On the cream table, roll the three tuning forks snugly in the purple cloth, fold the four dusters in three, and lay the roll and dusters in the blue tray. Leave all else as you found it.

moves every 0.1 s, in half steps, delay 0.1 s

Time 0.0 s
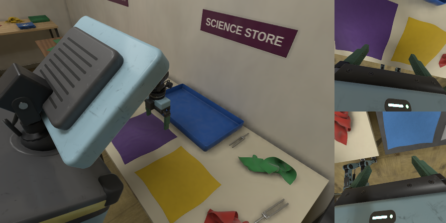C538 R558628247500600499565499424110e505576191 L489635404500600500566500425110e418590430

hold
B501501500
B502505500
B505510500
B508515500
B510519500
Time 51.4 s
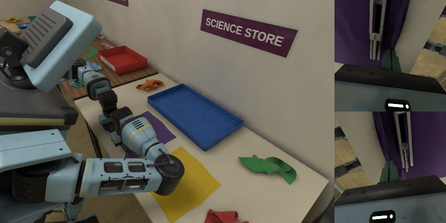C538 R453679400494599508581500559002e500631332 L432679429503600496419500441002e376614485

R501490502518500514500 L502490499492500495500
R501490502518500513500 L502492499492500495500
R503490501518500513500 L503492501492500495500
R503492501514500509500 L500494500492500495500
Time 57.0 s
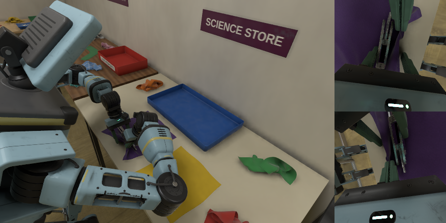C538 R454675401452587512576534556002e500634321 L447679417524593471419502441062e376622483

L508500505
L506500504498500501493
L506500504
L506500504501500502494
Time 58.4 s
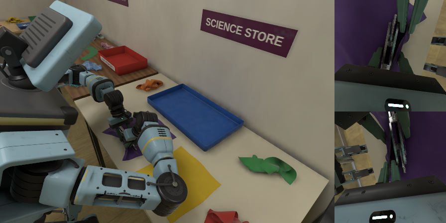C538 R453675401452587511576534556014e500634321 L449678419523593470419501441043e377622483

R493496494500500500506
hold
R497498497
hold
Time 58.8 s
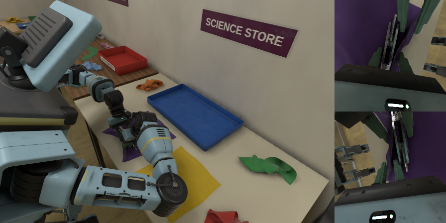C538 R452674400452587511576534556020e500634320 L449678419523593470419501441043e377622483

R499500498
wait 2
R502492499503500497505
R504482500506500493510
R506474500507500491500
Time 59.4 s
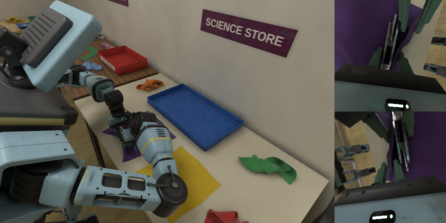C538 R453673399454588513576532556030e500633320 L449678419523593470419501441043e377622483

R506472500506500489505
R506472500508500488500e509476496
R508472499508500488505
R506478498507500491500
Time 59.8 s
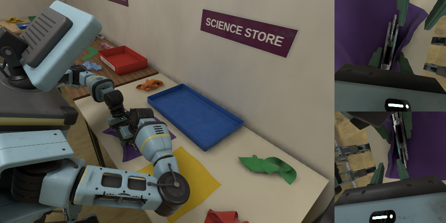C538 R454666399462591518579521558040e502628319 L449678419523593470419501441043e377622483

R504482499506500493500
hold
hold
R500500500
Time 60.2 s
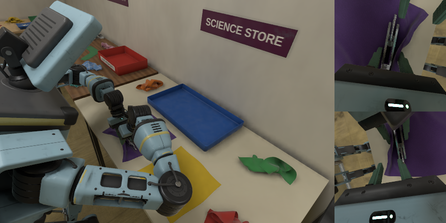C538 R455664399465591521579517558040e503627318 L449678419523593470419501441043e377622483

hold
R498500501
R488504496499500496500
R473508491496500491500
R463512488495498487500
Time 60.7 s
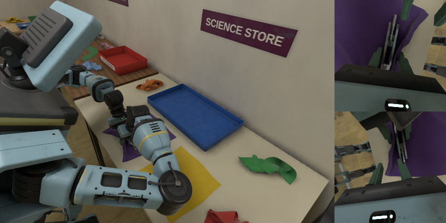C538 R452665398468593520580515558040e502627319 L449678419523593470419501441043e377622483

R462516489495498487503
R463520488496498489500
R468522489496498489500
R474524493499500492500
